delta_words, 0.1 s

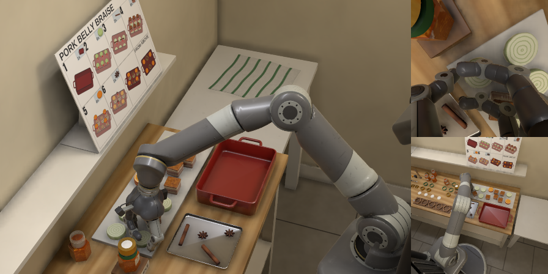R -200 1337 1137, -16 98 -8, -59 -3 81, 68, tips 0 -46 175, 30 -21 141, 0 45 178, -30 -21 141. Base. Camera 1376, -1 65 76, 100 1 0

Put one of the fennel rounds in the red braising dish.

R down 2 tipaway 0 close 4t500499500i500500500m500493500r500500500 B500500500
